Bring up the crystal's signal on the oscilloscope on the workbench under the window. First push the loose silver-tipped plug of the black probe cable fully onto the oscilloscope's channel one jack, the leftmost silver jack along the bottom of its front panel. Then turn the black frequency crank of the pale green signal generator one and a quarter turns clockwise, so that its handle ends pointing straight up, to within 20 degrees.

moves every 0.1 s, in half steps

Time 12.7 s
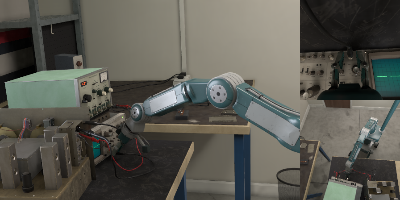C514 R458638633443579525459500409026

hold
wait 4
R500496500
hold
hold
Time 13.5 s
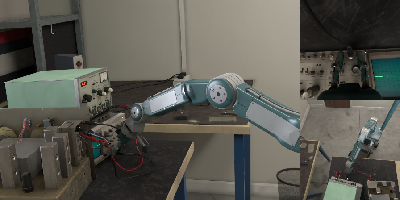C514 R457638633443579525459500409026

hold
R519484491500500500516
R538470484498500502500
R553464477491506509500
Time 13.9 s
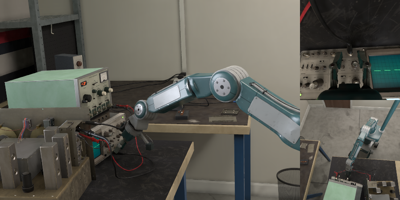C514 R461635631443578525459499409033

R564474471482510515500
R570478468479512520500
R572478468478514524500
R570476468476516524500
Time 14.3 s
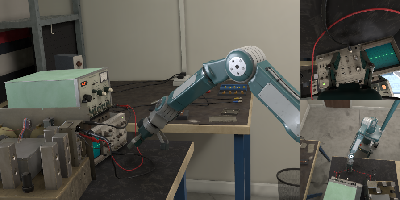C514 R477630624433571519452477416042

R566474469475516522500
R558470470476514524500
R546466470476514524500
R530456473476514524500
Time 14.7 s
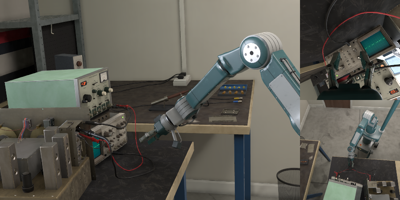C514 R489624617423562515449453428042

R516448475476514524500
R502444475476514524500
R494440477476514524500
R490438477477514522500
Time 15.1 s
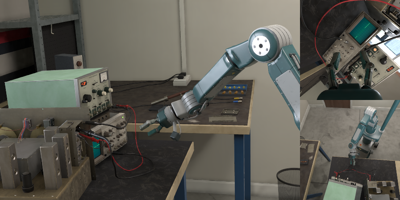C514 R489613613415551514452435442042

R491438479477514522500
R491436479476514524500
R491438479478514524500
R487442482478514524500
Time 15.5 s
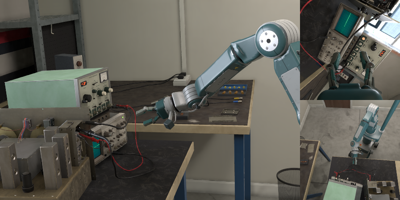C514 R486599607408536516460416462042

R484446486476514524500
R476452492476514524500
R469458499478516524500
R462464504478516524500
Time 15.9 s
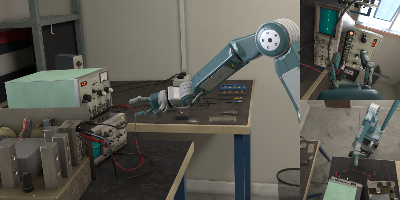C514 R480589606405523521473405483042

R457470509478514524500
R450476516478514524500
R447482521478516524500
R445484521478516524500
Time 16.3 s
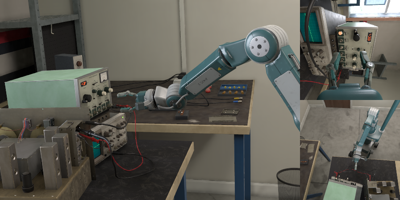C514 R468585610405510529490401503042

R445482521478514524500
R445484521479514522500
R443486521481512519500
R441490524488508514500
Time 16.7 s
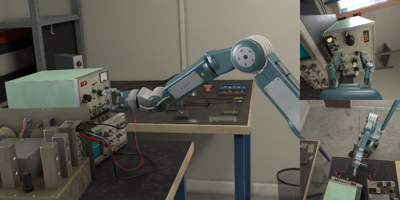C514 R454582615407501537506402518042

R443494525495504507500
R468496515
R493496505
hold
R504496501500500500500
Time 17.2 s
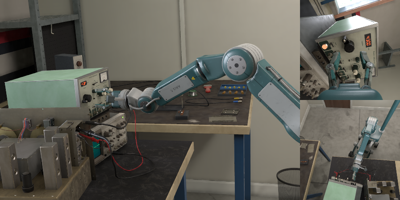C514 R448582617407500538508402519042

hold
R500496502
R483498509
R468500517500502500500
R466500518
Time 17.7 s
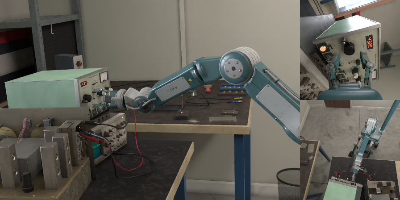C514 R444582619408500538508402519042

R474496512
R489496506
hold
hold
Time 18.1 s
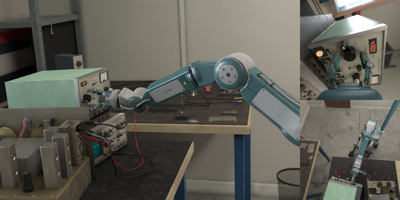C514 R440582621408500539508402519042

hold
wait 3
R504496501500500500460
R504496501500500500460
R504496499500500500461
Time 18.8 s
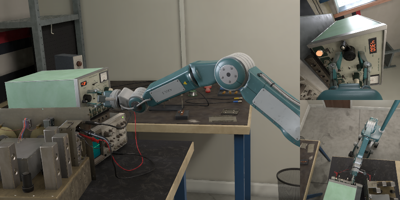C514 R440583621408501539507402519028

R502494500
hold
hold
R502494500478500512500
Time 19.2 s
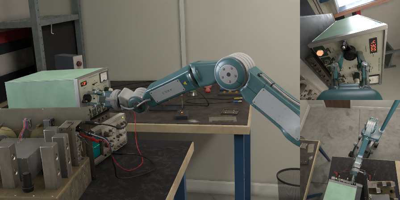C514 R440583621408501539508403521028

R502494500440500528500
R502494500413500538500
R502494500405500542500
R502494500403502542500
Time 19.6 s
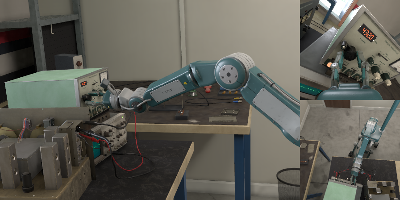C514 R440583621407501538530441575028

R502492500402502542500
R502492500403502542500
R502492502403502542500
R502492502402502542500
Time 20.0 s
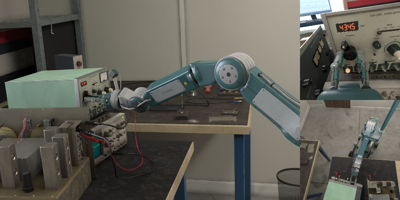C514 R440583621407501537537517591028

R502492502402502542500
R502492502403504542500
R502492502403504542500
R502492502403502540500
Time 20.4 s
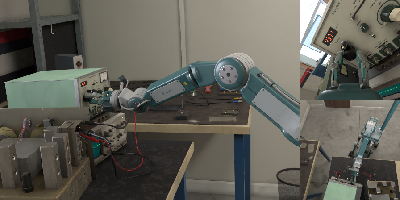C514 R440583621407500538522582553028

R502492502401502540500
R502494502401502540500
R502494502403502540500
R502494502403500540500
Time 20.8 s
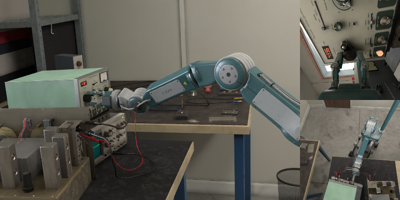C514 R440583621408500538493598482028

R502494502402500542500
R502494502403500542500
R502494502403502542500
R502494502424502533500
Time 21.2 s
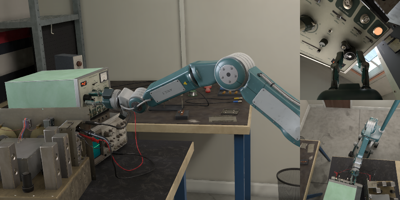C514 R440583621408500538469556423028

R502494502462500516500
hold
hold
hold
R502494502500500500515
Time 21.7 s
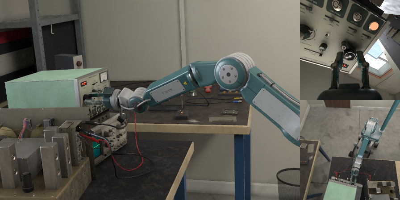C514 R440583621407501538467547418028

hold
hold
hold
hold
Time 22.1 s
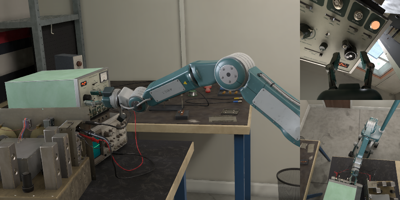C514 R440582621407500538467547418043

R504498499
R513498496
R533496489
R534496486523500492500
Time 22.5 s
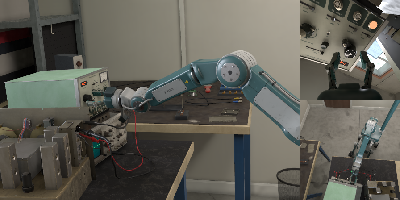C514 R443582620408501538467548419043

R517496493559500476500
R504498499583500464500
R504496501593500461500
R504496499593500463500
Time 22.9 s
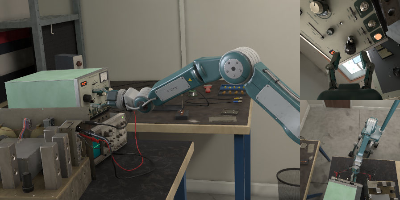C514 R445582619408501538483589458043

R502496500595500462500
R502498500593500461500
R504496501593500461500
R504496501595500460500
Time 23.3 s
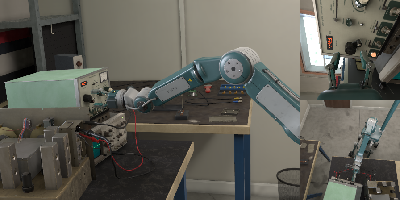C514 R445582619408500538512595528043

R504496501595500460500
R502496500595500460500
R502496500593500461500
R502498500593500461500
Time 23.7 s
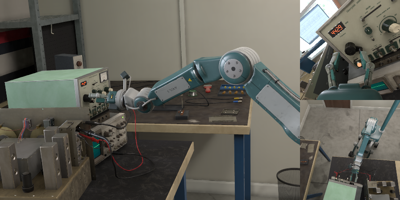C514 R445582619408500539534547581043

R504496499593498461500
R504496499593498461500
R504496501595500460500
R502496502595500462500
